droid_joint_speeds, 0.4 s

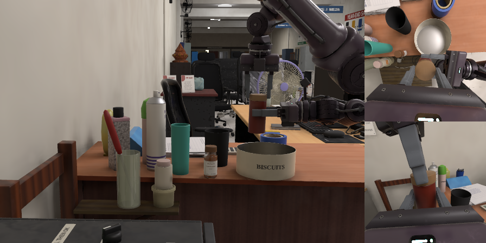R joints 71 -7 -98 87 9 -14 -109, 372 394 222, 17 98 -3, 99 -17 0, 51. L joints 17 132 -2 122 -71 39 115, 369 390 277, 14 -2 -99, -17 -98 -1, 51. Torso joints 625. Camera -813 597 376, 99 2 -16, 2 -100 1

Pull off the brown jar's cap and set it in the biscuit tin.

[0.00, 0.00, 0.00, 0.00, 0.00, 0.00, 0.00, 0.62, 0.00, 0.04, 0.04, -0.04, -0.03, 0.07, -0.02, 0.62, 0.000]
